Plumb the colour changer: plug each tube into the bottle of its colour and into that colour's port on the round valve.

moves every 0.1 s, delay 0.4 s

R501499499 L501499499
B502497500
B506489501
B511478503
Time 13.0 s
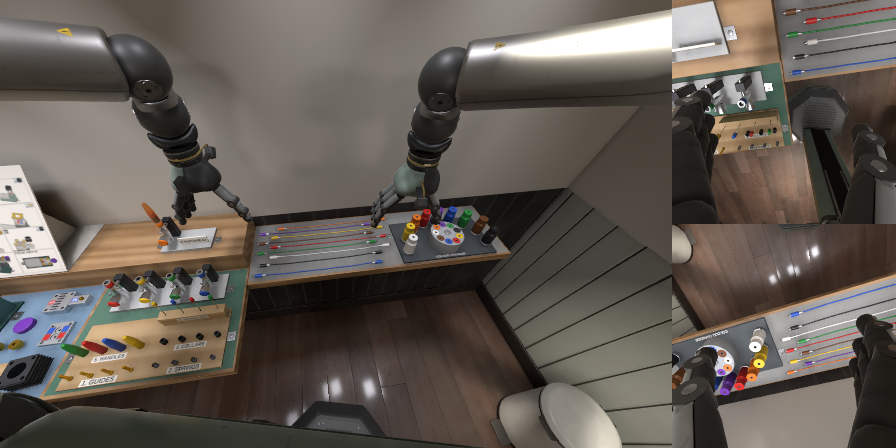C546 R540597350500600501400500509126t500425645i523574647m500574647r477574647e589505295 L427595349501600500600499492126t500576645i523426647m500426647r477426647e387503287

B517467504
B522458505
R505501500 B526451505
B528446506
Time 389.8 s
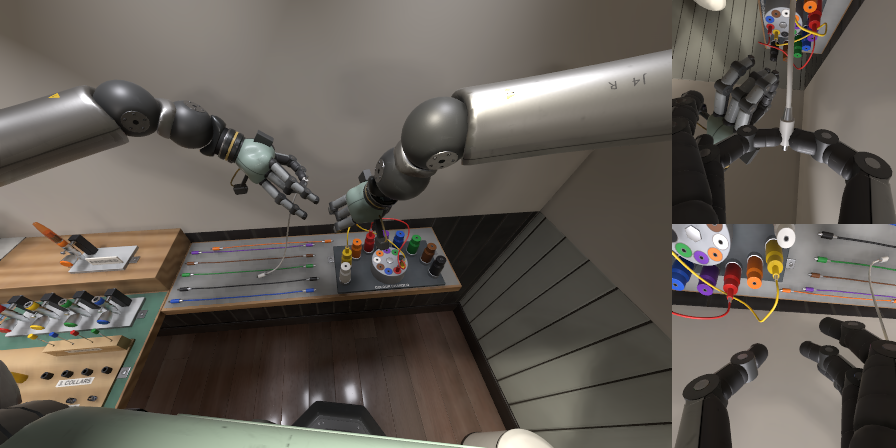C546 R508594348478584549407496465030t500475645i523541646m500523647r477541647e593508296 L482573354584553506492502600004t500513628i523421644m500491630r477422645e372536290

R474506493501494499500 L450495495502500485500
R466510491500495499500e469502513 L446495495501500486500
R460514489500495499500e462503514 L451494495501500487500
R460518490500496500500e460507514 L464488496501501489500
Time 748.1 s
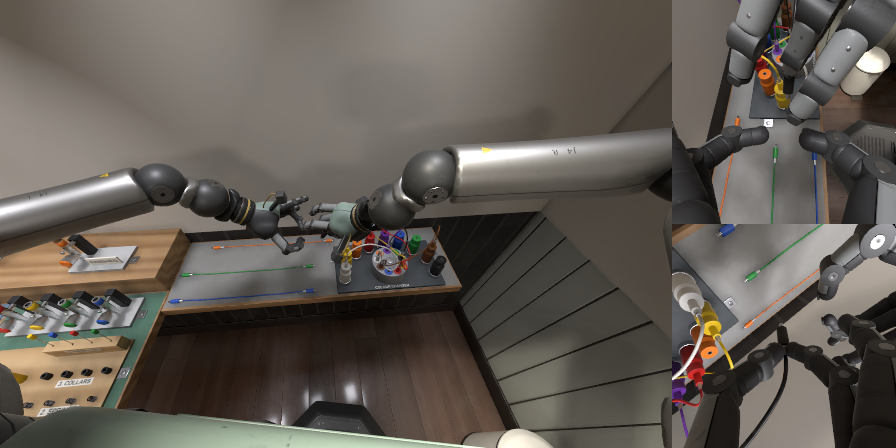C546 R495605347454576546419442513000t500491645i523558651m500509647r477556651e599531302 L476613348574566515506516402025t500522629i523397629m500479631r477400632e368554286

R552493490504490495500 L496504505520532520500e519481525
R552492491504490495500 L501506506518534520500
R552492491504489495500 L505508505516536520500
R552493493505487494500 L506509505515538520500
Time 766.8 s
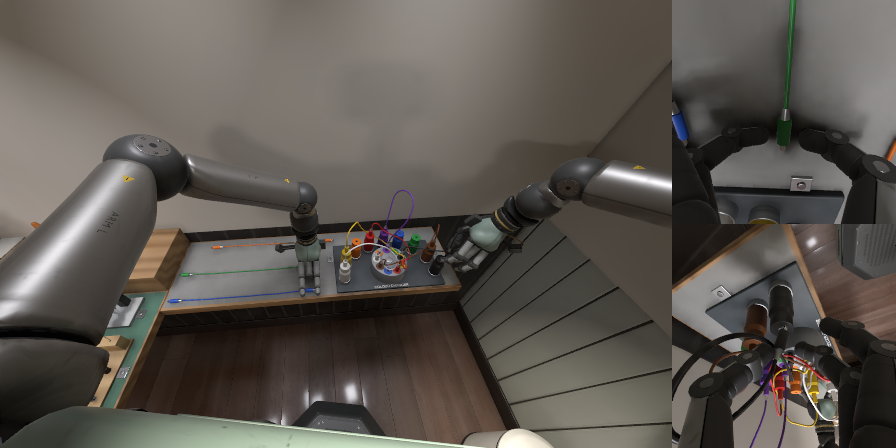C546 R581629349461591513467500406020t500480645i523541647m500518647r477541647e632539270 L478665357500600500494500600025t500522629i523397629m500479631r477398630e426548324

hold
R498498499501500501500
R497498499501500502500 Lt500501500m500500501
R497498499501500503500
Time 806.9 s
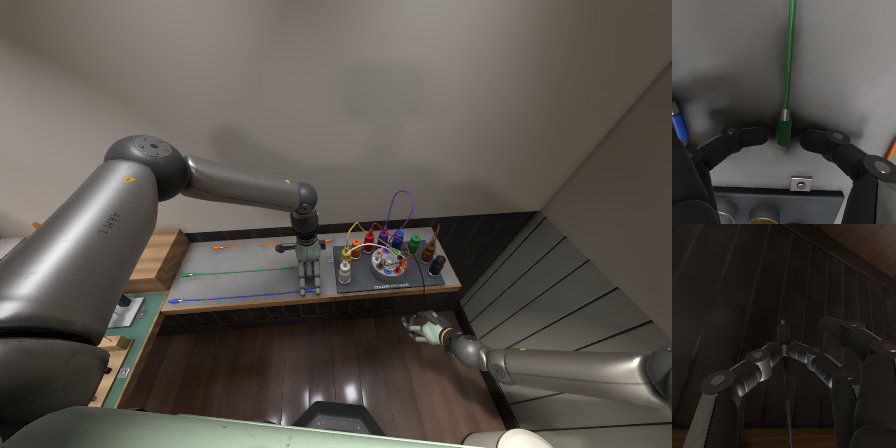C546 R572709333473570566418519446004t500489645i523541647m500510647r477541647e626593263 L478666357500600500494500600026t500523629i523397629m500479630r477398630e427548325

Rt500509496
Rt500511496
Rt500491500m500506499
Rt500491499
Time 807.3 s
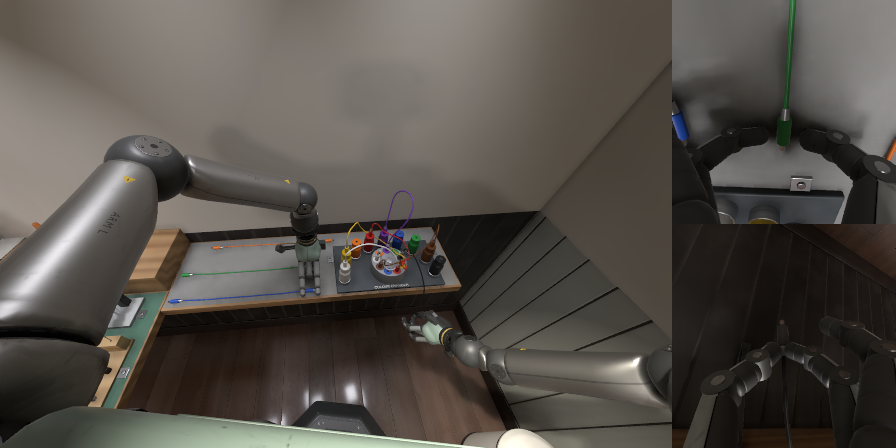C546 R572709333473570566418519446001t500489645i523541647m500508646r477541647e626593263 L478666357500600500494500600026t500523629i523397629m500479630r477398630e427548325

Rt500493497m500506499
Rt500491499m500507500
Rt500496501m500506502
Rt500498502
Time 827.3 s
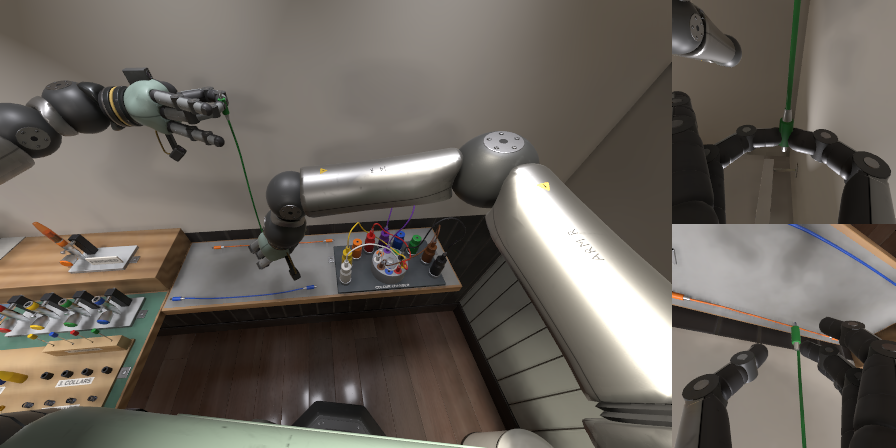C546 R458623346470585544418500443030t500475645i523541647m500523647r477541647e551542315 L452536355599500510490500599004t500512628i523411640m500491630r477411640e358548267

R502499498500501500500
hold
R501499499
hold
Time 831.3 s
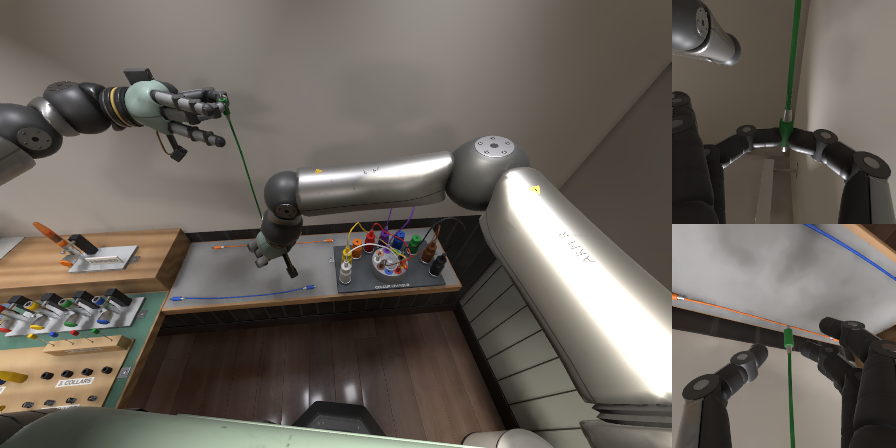C546 R456626349471585543417500444030t500475645i523541647m500523647r477541647e549544315 L452536355599500510490500599004t500512628i523411640m500491630r477411640e358548267

R498502504
R500500502
hold
hold
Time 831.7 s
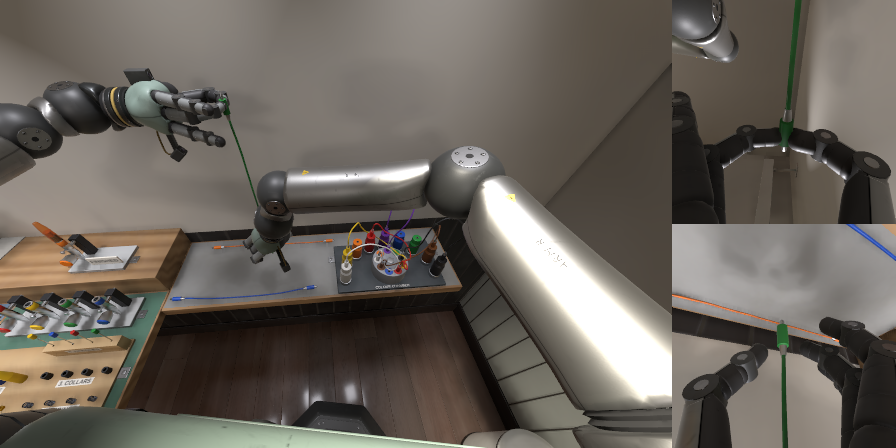C546 R450630354471586541417499444030t500475645i523541647m500523647r477541647e543547314 L452536355599500510490500599004t500512628i523411640m500491630r477411640e359548266

R501499498
hold
hold
hold
hold
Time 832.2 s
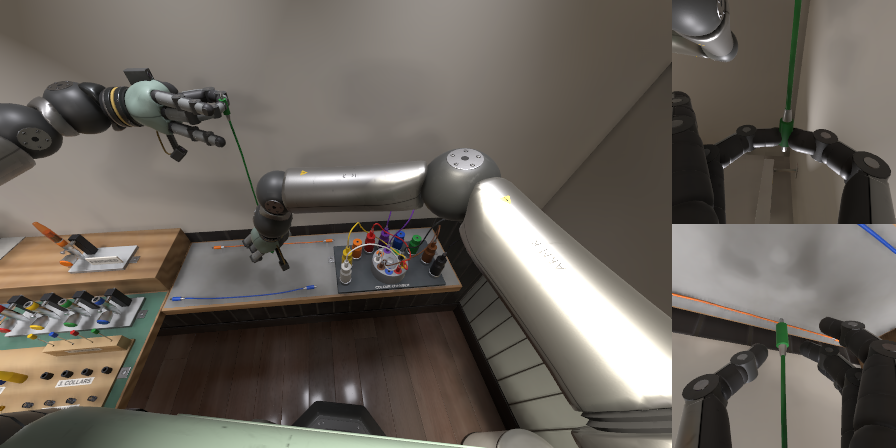C546 R450630355471586541417499444030t500475645i523541647m500523647r477541647e542548314 L452536355599500510490500599004t500512628i523411640m500491630r477411640e359548267

R503498497
R504498496501500500500
R504498496
hold
R501499499
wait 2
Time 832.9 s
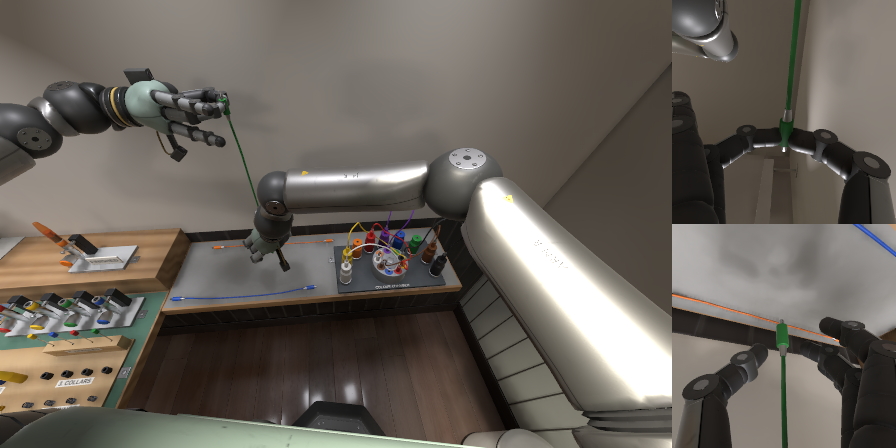C546 R450630354471586542417499444030t500475645i523541647m500523647r477541647e543547314 L452536355599500510490500599004t500512628i523411640m500491630r477411640e359548266

hold
hold
Rt500515500i500514500m500490500
hold
Ri500513500m500489499
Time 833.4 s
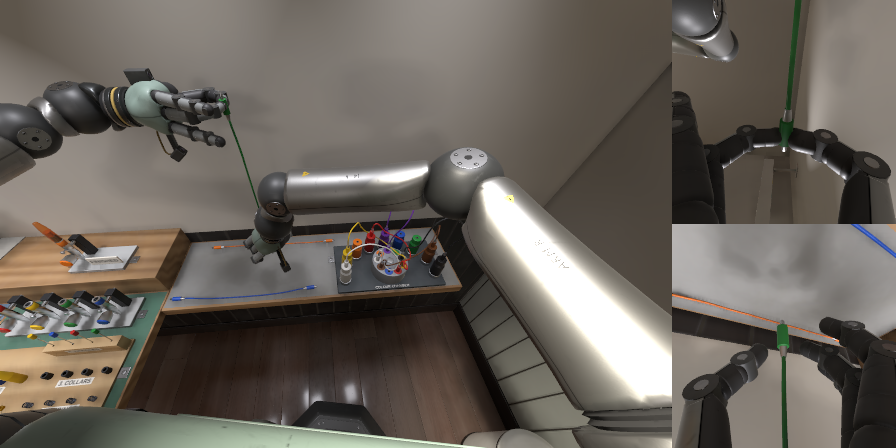C546 R451630354471586542417499444030t500475645i523541647m500523647r477541647e543547314 L452536355599500510490500599004t500512628i523411640m500491630r477411640e359548267

Ri500507500m500489498
hold
Rt500504500m500489498
Rt500506499m500487496
Rt500508498m500486495
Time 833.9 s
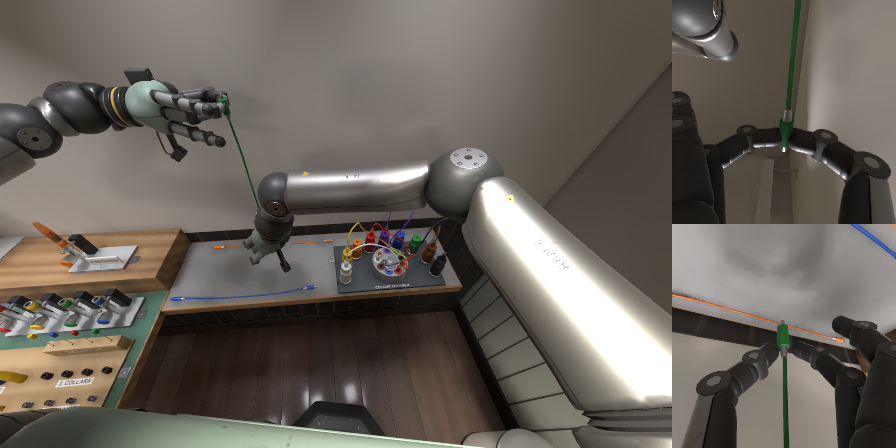C546 R451630354471586542417499444009t500487645i523554647m500514647r477541647e543547314 L452536355599500510490500599004t500512628i523411640m500491630r477411640e359548267

Rt500510497m500485493
Rt500512495m500484492 Lm500527478
Rt500513493
hold
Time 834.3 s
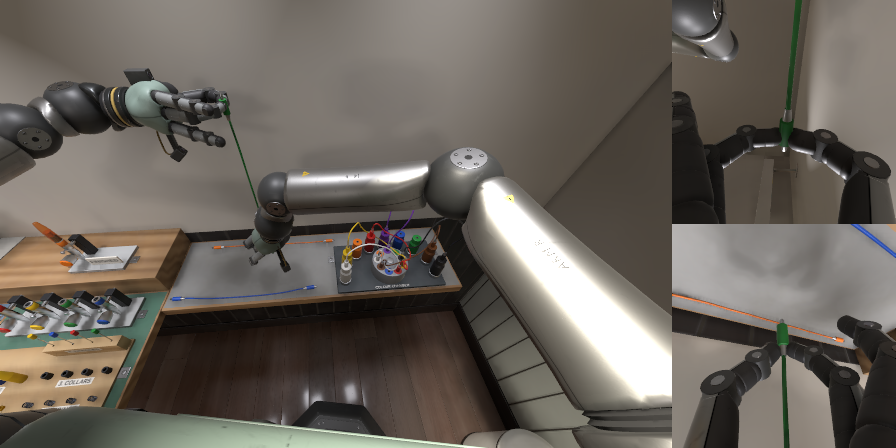C546 R451630354471586542417499444003t500488646i523557647m500509647r477541647e543547314 L452536355599500510490500599004t500512628i523411640m500491630r477411640e359548267

R502498499 L502498498499500500500
R509491498 L504498498493500502500
R518482497 L506498497485499504500
R528473497500501501500 L508498497480498505500
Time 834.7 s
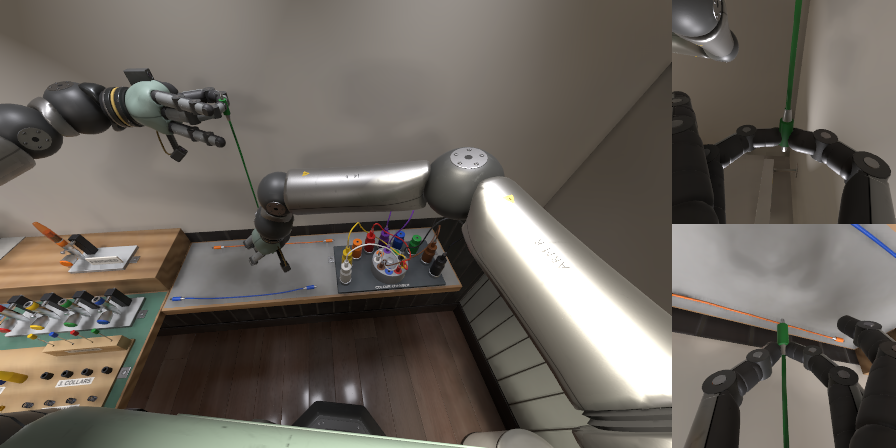C546 R451630354471586542417499444002t500489646i523557647m500509647r477541647e543547314 L452536355599500510490500599004t500512628i523411640m500491630r477411640e359548267

R535467497 L509499497476498505500
R538463497501501500500 L510498497472497506500
R540463496 L510498497469495508500e505486509
R541467496500501499500 L511498497467493508500
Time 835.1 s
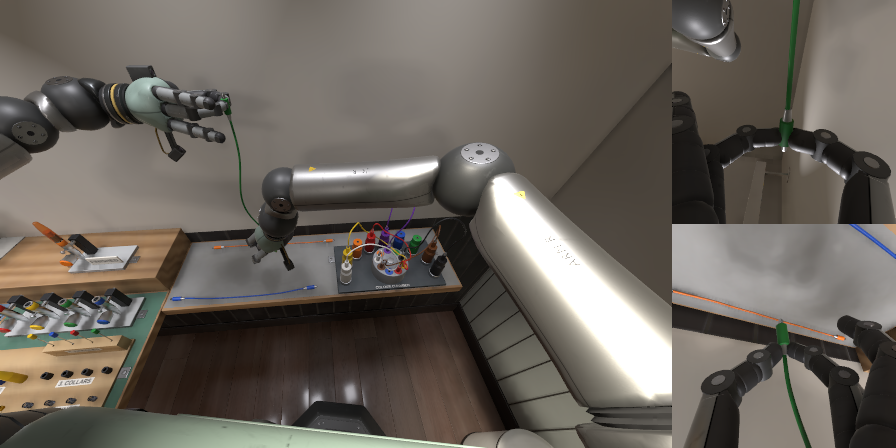C546 R455626354471586542417499443001t500490645i523557647m500509647r477541647e548545315 L453535355599504510489512599004t500512628i523411640m500491630r477411640e359547267

R545470497 L512498497465491508500
R547476497500501500500e543486489 L513502496463489509500
R550482498500502500500 L513505497463487509500
R552487498501502500500 L514512497462484509500
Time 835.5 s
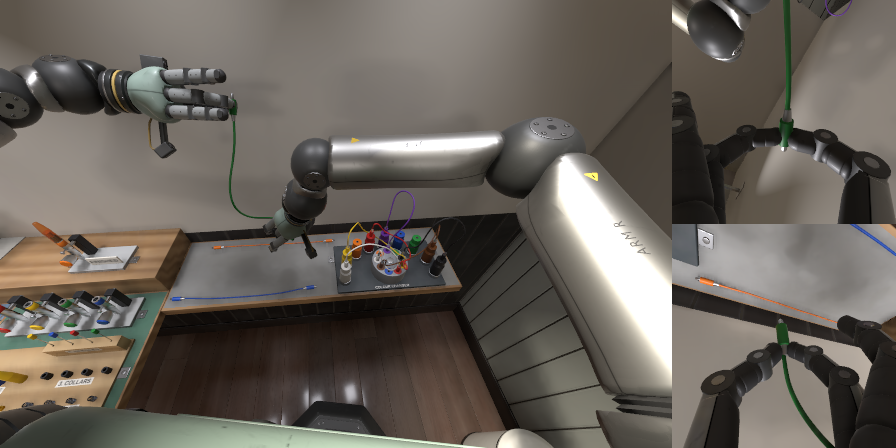C546 R470612353471585543417499445001t500490645i523557647m500509647r477541647e563537314 L457536354598517511482549585004t500512628i523411640m500491630r477411640e360544269

R552493499 L514519496462482509500
R553496499500502500500 L515526496462480508500
R553499499500502500500 L515530497463479507500e509495515
R552500499501501499500 L515534497465478506500e508496513
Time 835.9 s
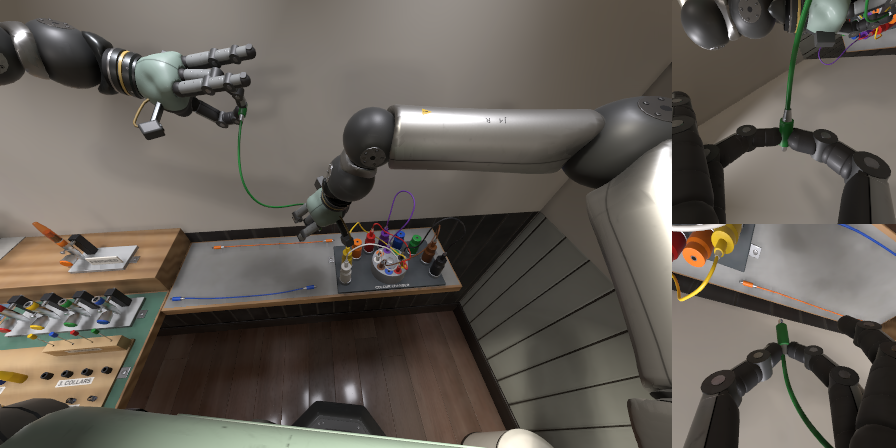C546 R488602352472585544416500446001t500490645i523557647m500509647r477541647e583531309 L461536354594533512466580550004t500512628i523411640m500491630r477411640e363538275

R553500498501502499500 L515536496467476505500
R553499498e540505468 L514539496468475505500
R551501499500502500500 L514540496470475504500
R546509503 L514543497471475504500
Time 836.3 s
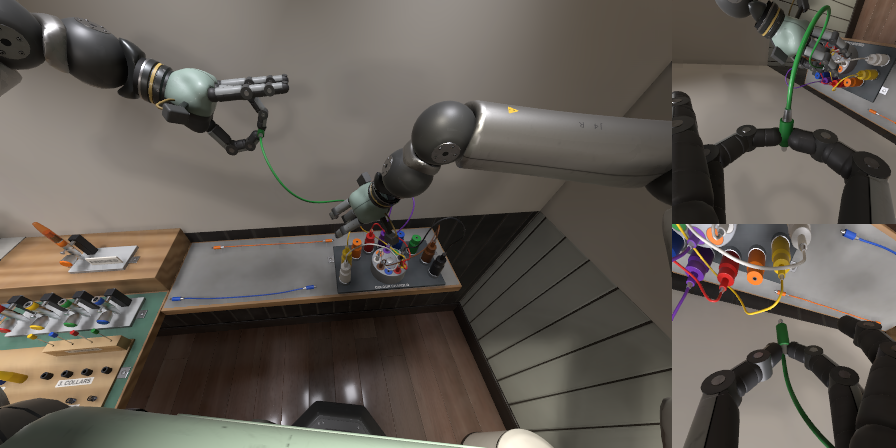C546 R510599352473585545414500448001t500490645i523557647m500509647r477541647e603532301 L466546353585551512450586489004t500512628i523411640m500491630r477411640e366536281

R537519506500501500500 L514542497474476503500
R524528509 L513543498477476503500
R511533510 L512543497479478502500e508509513
R503533509 L511542497482480499500e505511509
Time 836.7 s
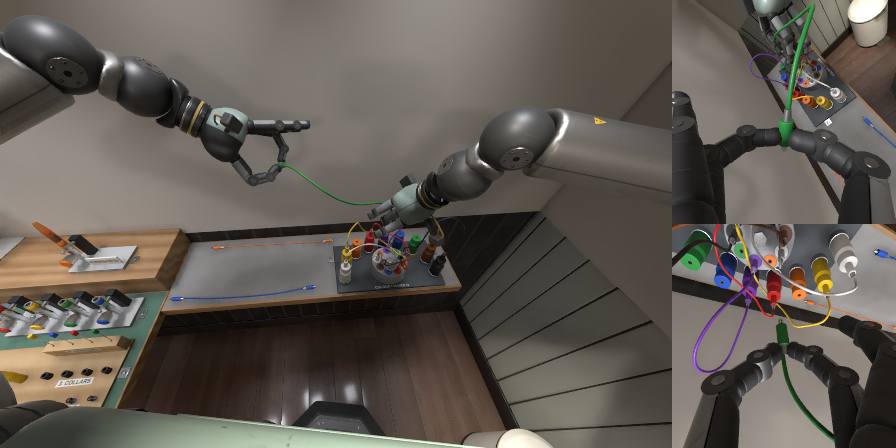C546 R536599353475584547413501451001t500490645i523557647m500509647r477541647e620535287 L473566352575565512462558428004t500512628i523411640m500491630r477411640e369537286

R501531506 L511540497485483496500
R501528504 L509538497488486495500
R501525503 L509535497492490495500
R500522503e497510504 L508532497497495494500
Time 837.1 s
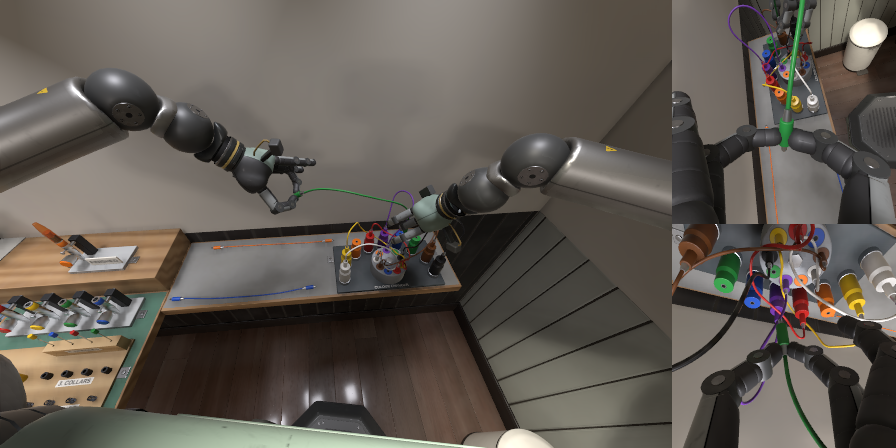C546 R547611356475585547413501451001t500490645i523557647m500509647r477541647e626543281 L478585351568573512490525404004t500512628i523411640m500491630r477411640e372541292

R499519504e496508505 L507528497500499493500
R499516505e496506506 L506524498501500493500
R500513505 L505519498502500494500
R500507503501500500500 L502511498501500496500
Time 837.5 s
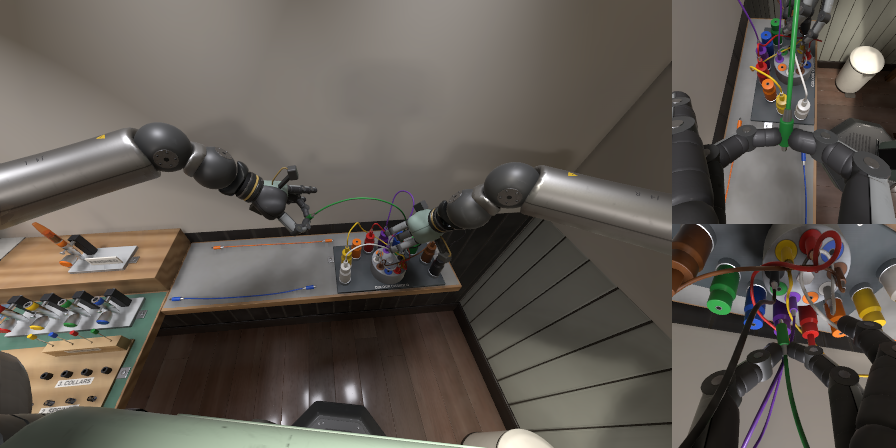C546 R548624359475585547413501451001t500490645i523557647m500509647r477541647e626550283 L483603350569571513512506401004t500512628i523411640m500491630r477411640e373549293

hold
hold
hold
hold
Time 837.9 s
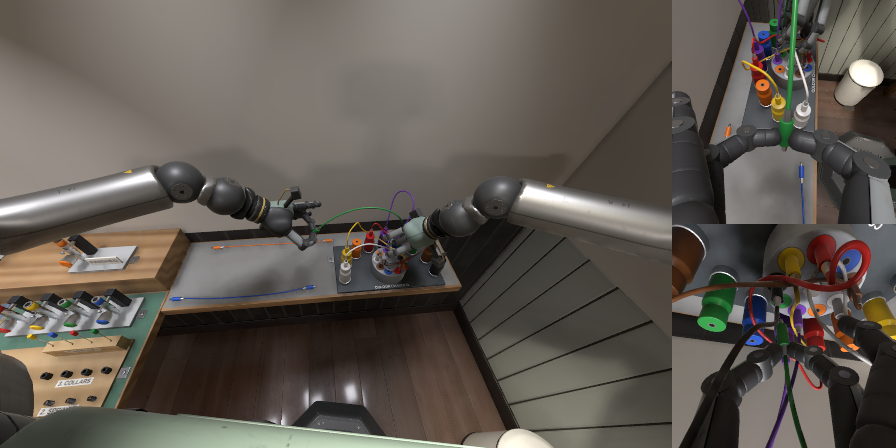C546 R547631362475585547413501451001t500490645i523557647m500509647r477541647e625552284 L486614350576564515514506401004t500512628i523411640m500491630r477411640e372556292

hold
R499499500 L500499500
hold
R499499499
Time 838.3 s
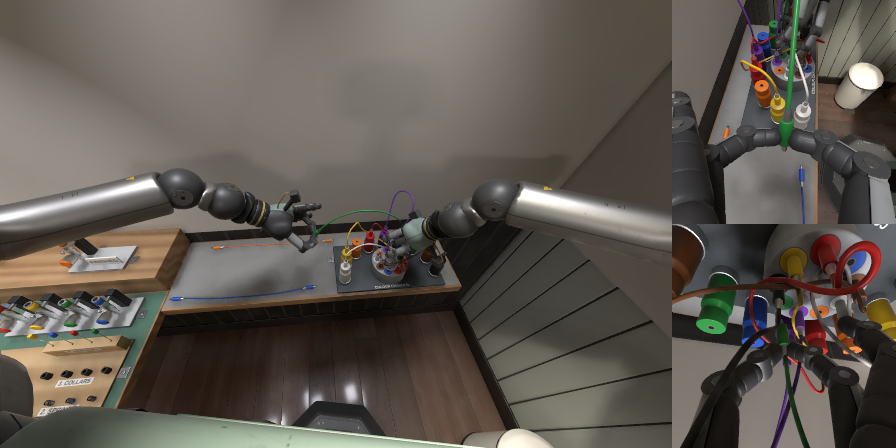C546 R547632362475584548413502451001t500490645i523557647m500509647r477541647e624553285 L486615349577563515514506401004t500512628i523411640m500491630r477411640e371557292

hold
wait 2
R501506499497500504500
R502513500495500508500
R503513500497500506500
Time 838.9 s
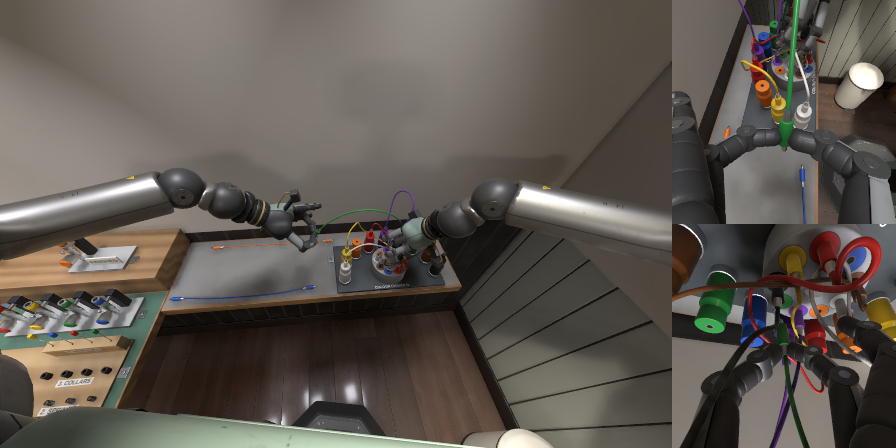C546 R547632362475584548413502451001t500490645i523557647m500509647r477541647e624553285 L486614350577563515514506401004t500512628i523411640m500491630r477411640e371557292

R501509500
R500506499
R500504499
R500503499
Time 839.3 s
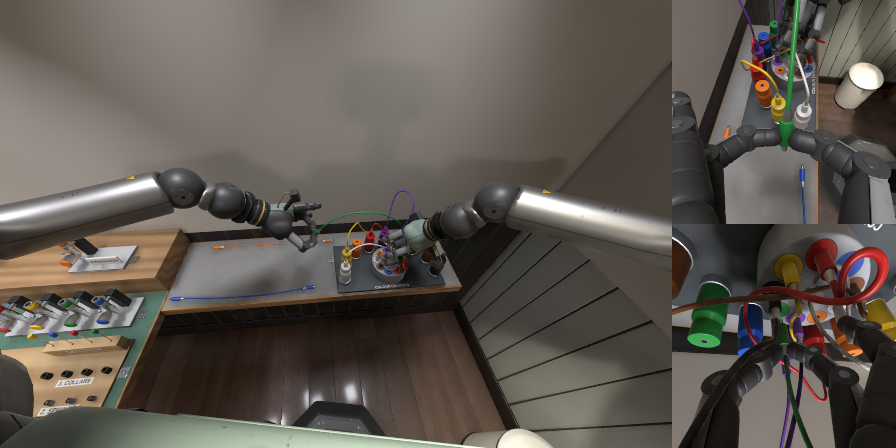C546 R547636362469584544413494452001t500490645i523557647m500509647r477541647e625555284 L486614350577563515514506401004t500512628i523411640m500491630r477411640e371557292

R500503498
R500503498
R500504499t500500501m500494497
Rm500492495
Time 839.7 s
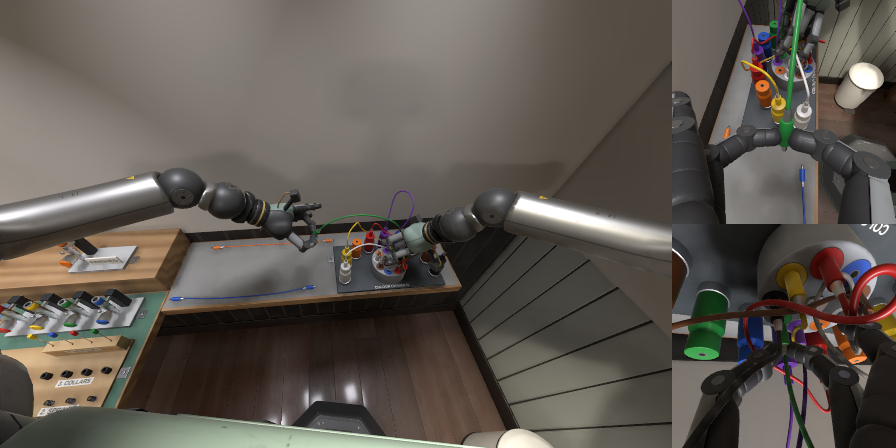C546 R547639363469584544413493451001t500490645i523557647m500509647r477541647e625557283 L486614350577563515514506401004t500512628i523411640m500491630r477411640e371556292

Rm500490495
Rm500488494
Rt500504499m500486493
Rt500507498m500485493
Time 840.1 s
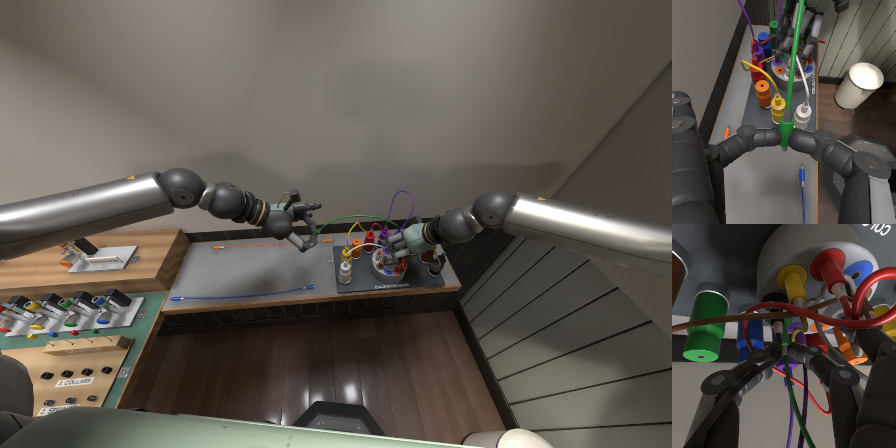C546 R547639363469584544413493452002t500489645i523558647m500510647r477541647e625558284 L486614350577563515514506401004t500512628i523411640m500491630r477411640e371557292

hold
R499503497500500499500
R499503496502500497500t500504498m500499500
R498504495503500495500t500506497m500498500
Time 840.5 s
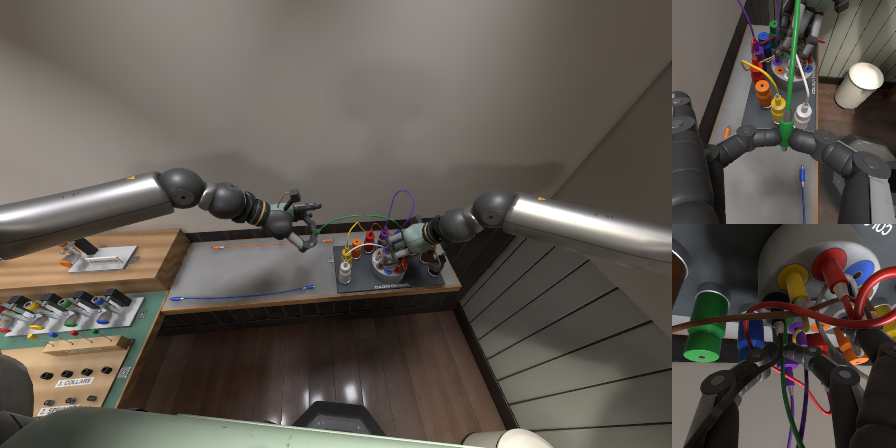C546 R547639363469584544413493452002t500488646i523558647m500507645r477541647e625558284 L486615350577563515514506401004t500512628i523411640m500491630r477411640e371557292

R498505496502500495500t500508496m500496500
R499506497t500509495m500493498
Rt500510495m500489496
Rt500510496m500486494
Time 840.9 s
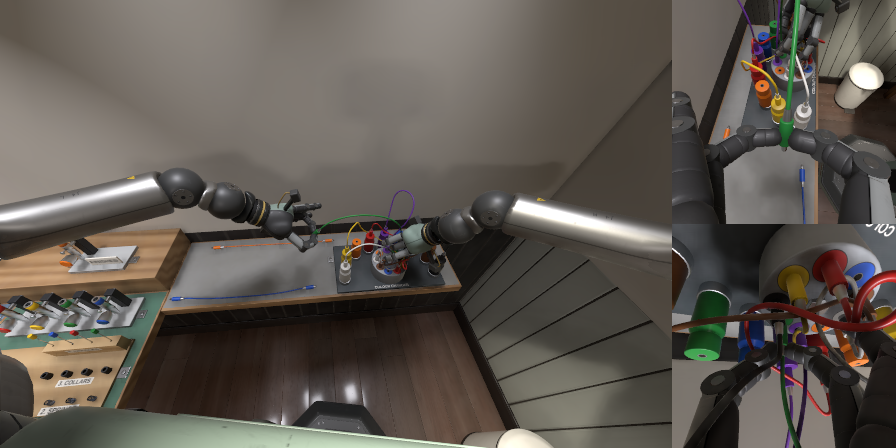C546 R547639363470584545413495452002t500488646i523558647m500508646r477541647e625557284 L486615350577563515514506401004t500512628i523411640m500491630r477411640e371557292

R500506498
hold
hold
R501508498
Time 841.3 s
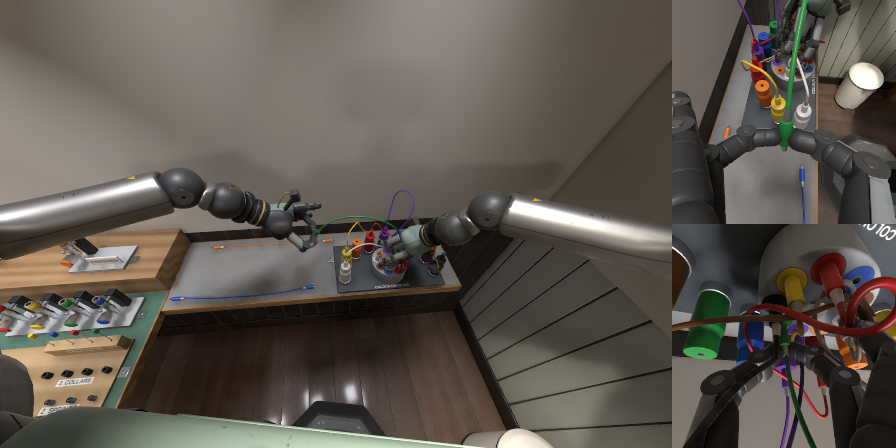C546 R547639362473584547413499451002t500491644i523559647m500510647r477541647e624557285 L486614350577563515514506401004t500512628i523411640m500491630r477411640e371557292

R501509499
R501510498t500499501m500495498
R501511498t500499502m500492496
Rt500499502m500488494
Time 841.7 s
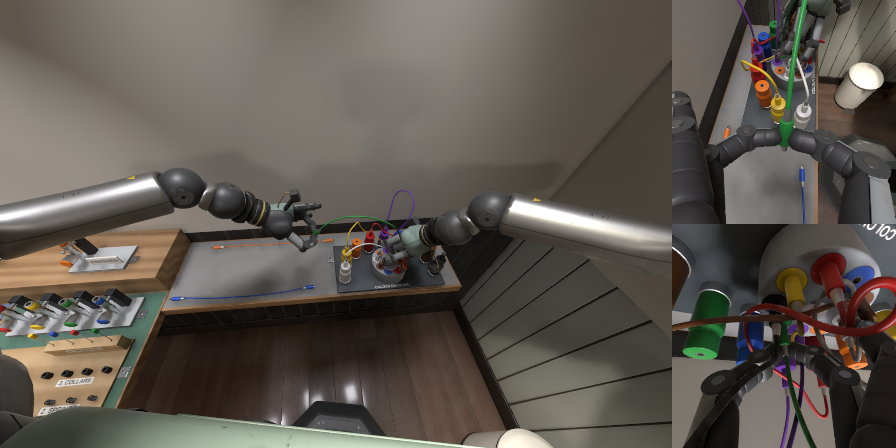C546 R547639363473584547413498451001t500491644i523559647m500510647r477541647e624557285 L486615350577563515514506401004t500512628i523411640m500491630r477411640e371557292

Rm500486493
Rt500503500m500485493
Rt500506499m500486495
hold
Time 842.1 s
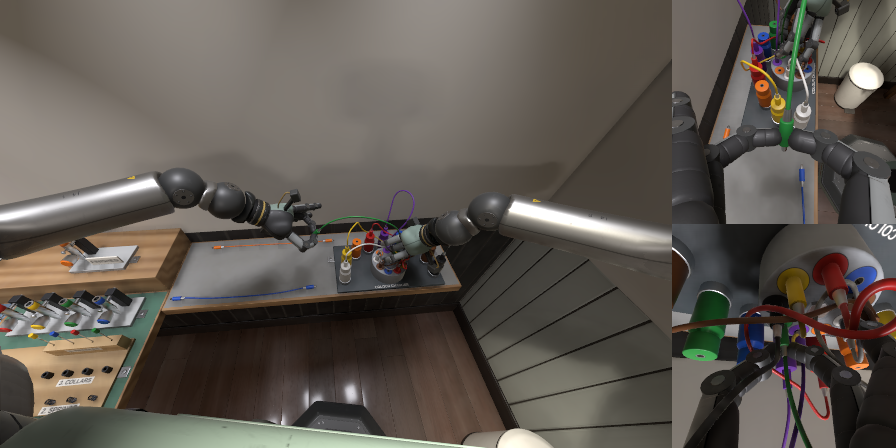C546 R547640363472584547413498451003t500489645i523560646m500509646r477541647e624558285 L486614350577563515514506401004t500512628i523411640m500491630r477411640e371557293

hold
hold
hold
R499510497
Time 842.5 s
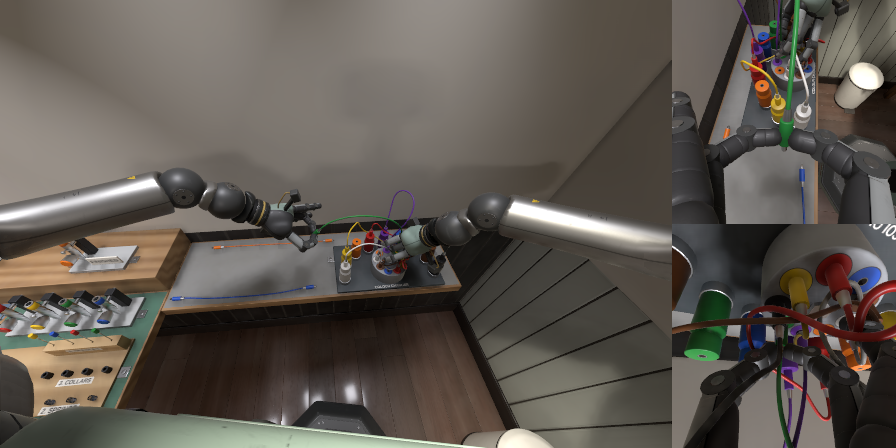C546 R547640363473584547413499452002t500486647i523558647m500506645r477541647e624558285 L486615350577563515514506401004t500512628i523411640m500491630r477411640e371557292

hold
R499510496
R499510496
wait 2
R498508496
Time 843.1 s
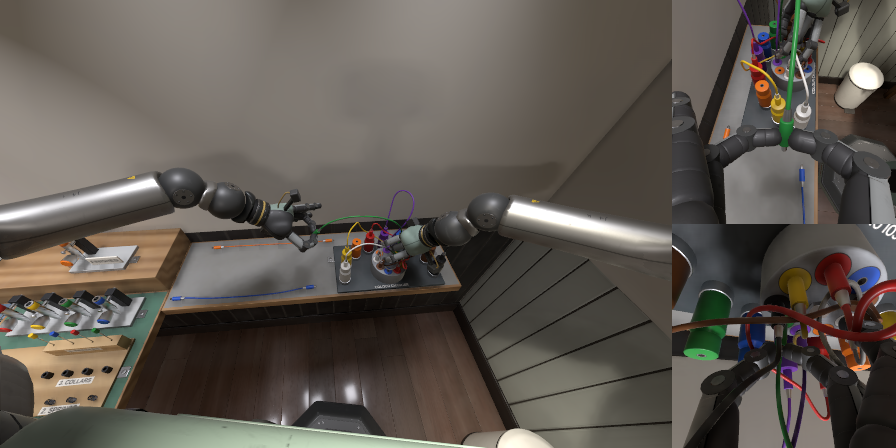C546 R547640363473584548413499452002t500486647i523558647m500506645r477541647e624558285 L486614350577563515514506401004t500512628i523411640m500491630r477411640e371557293

R498507496
R498505496
R498504497
R498504497
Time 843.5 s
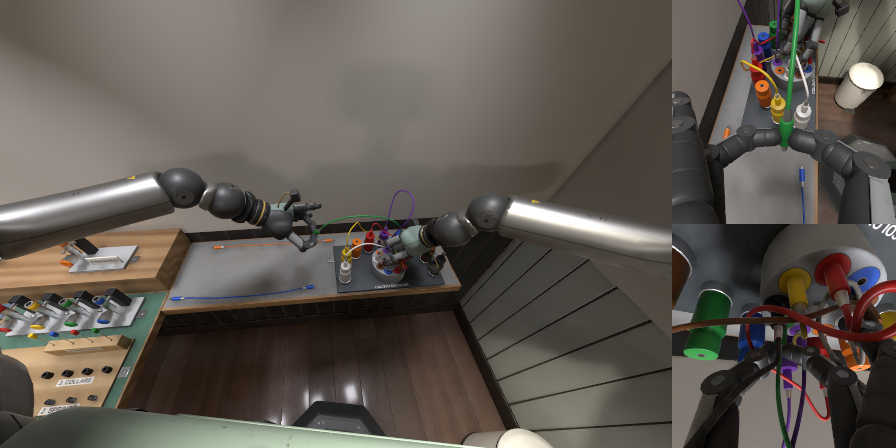C546 R547640363473584548412500452002t500486647i523558647m500506645r477541647e624558285 L486614350577563515514506401004t500512628i523411640m500491630r477411640e371557292

hold
hold
R498506497
R498508496
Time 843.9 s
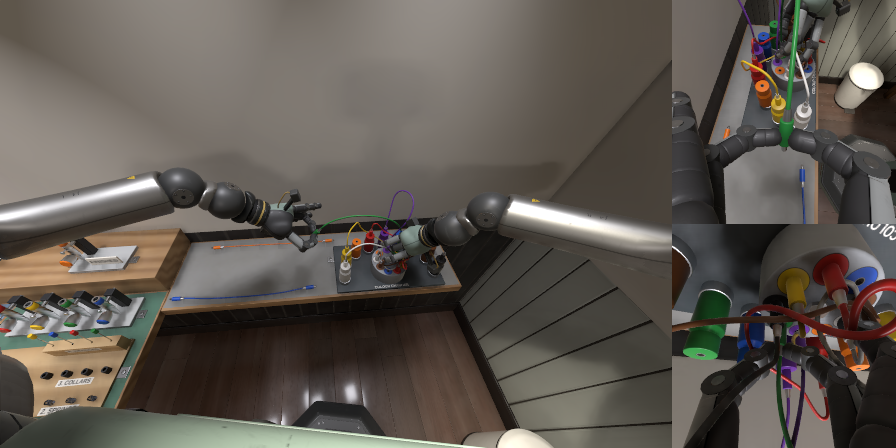C546 R547640363474584547412500452002t500486647i523557647m500505646r477541647e624558285 L486614350577563515514506401004t500512628i523411640m500491630r477411640e371557292

R498510496
R499512496
hold
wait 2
R498513495
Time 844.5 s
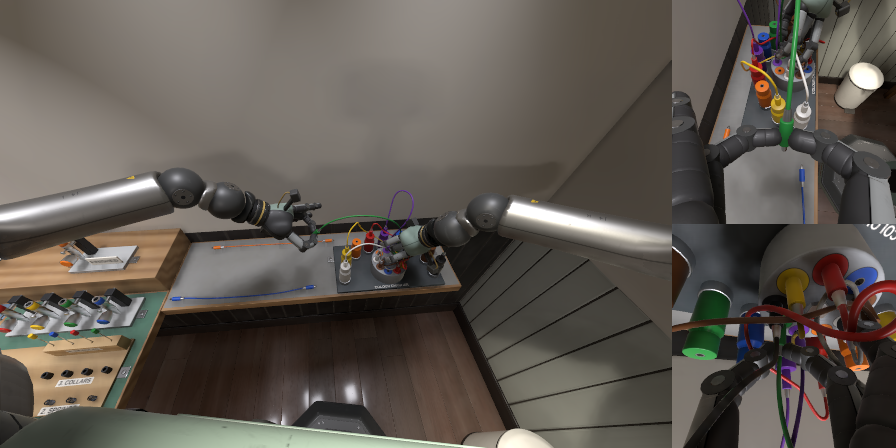C546 R547640363474584548412500452002t500486647i523557647m500505646r477541647e624558285 L486614350577563515514506401004t500512628i523411640m500491630r477411640e371557292

R498515495
R498517495
R499515495t500508495m500502500
R499515495t500512493m500503500
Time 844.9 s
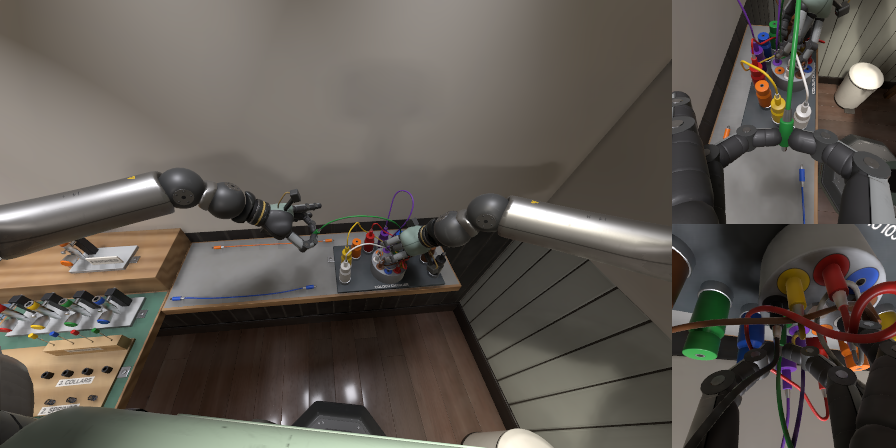C546 R547640363473584548412500452002t500486647i523557647m500505645r477541647e624558285 L486615350577563515514506401004t500512628i523411640m500491630r477411640e371557293

Rt500515490
Rt500516490m500499500
R498513494t500517492m500496501
Rt500517494m500492501
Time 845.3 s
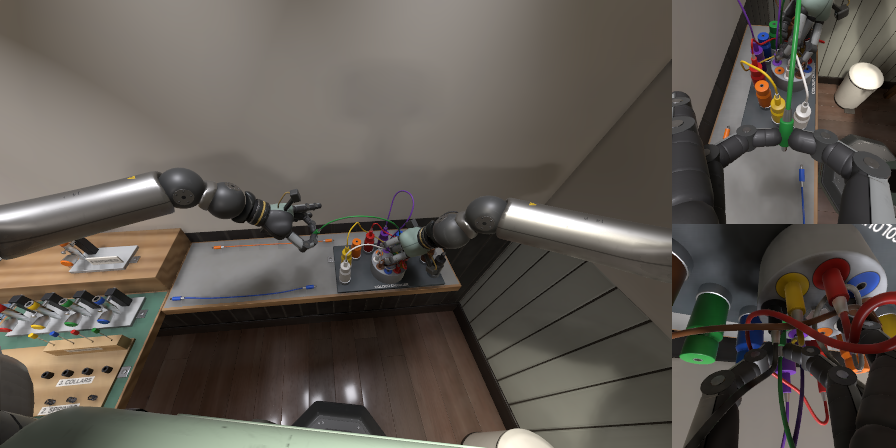C546 R547641363473583548412500452002t500486647i523556647m500506646r477541647e624559285 L486614350577563515514506401004t500512628i523411640m500491630r477411640e371557293

hold
R498509494
R498506495
R498504496
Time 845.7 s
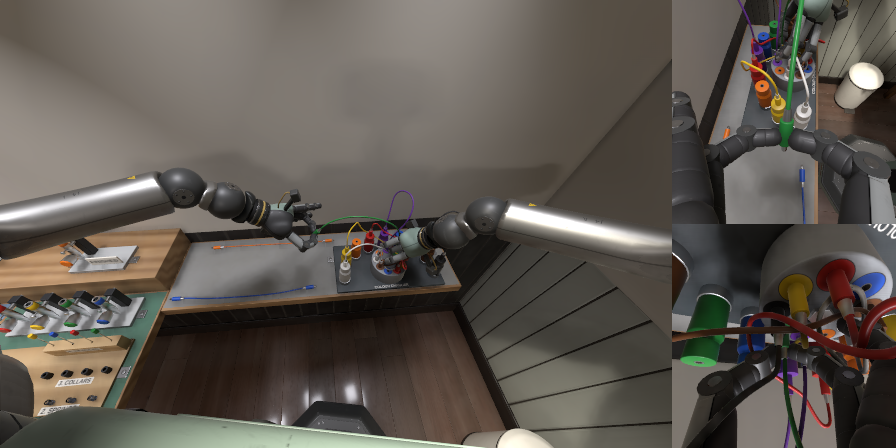C546 R547642363474583548412500452002t500490643i523556647m500510645r477541647e624559285 L486615350577563515514506401004t500512628i523411640m500491630r477411640e371557292

R498502496
hold
hold
hold
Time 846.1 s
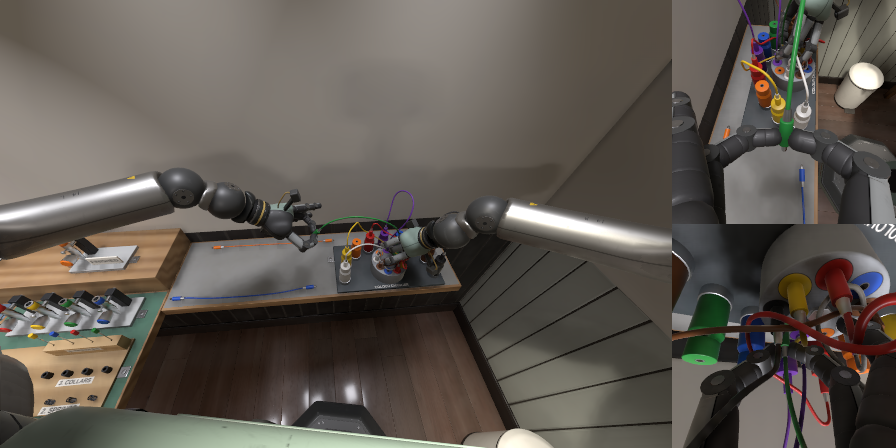C546 R547641363474584548412500452002t500490644i523556647m500510647r477541647e624559285 L486614350577563515514506401004t500512628i523411640m500491630r477411640e371557292

Rt500489501m500510501
Rt500485499m500508499
R498503497t500488497
Rt500488497m500510500
Rt500490500m500508500
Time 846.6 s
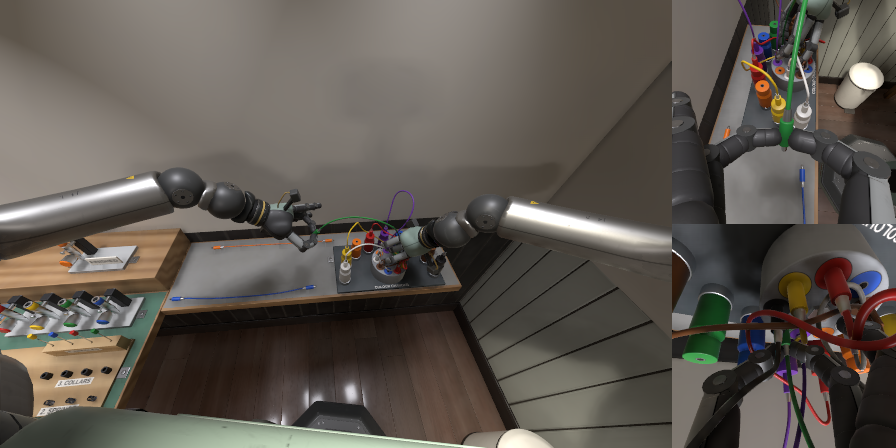C546 R547641362474584548412500452001t500492644i523556647m500511648r477541647e624559285 L486614350577563515514506401004t500512628i523411640m500491630r477411640e371556292

Rt500495502m500506500
Rt500498503
Rt500501502
hold
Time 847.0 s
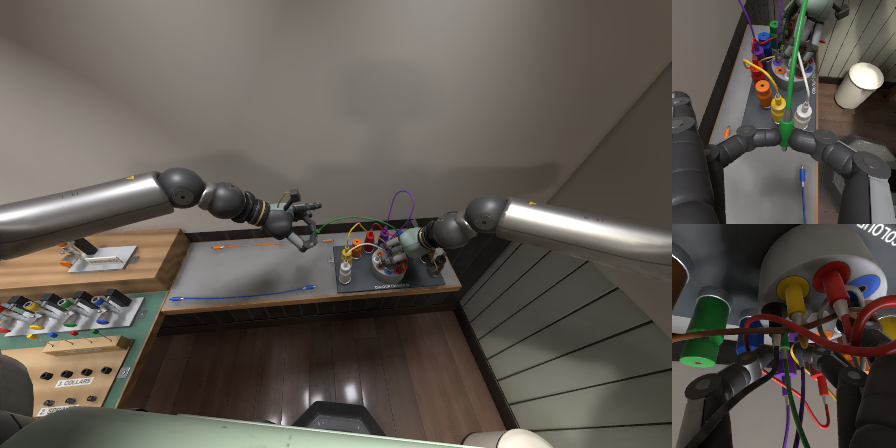C546 R547642362474584547412500452020t500479642i523556647m500517647r477541647e624559285 L486614350577563515514506401004t500512628i523411640m500491630r477411640e371556292

hold
hold
R501490495e502493499
R504479491e505487495
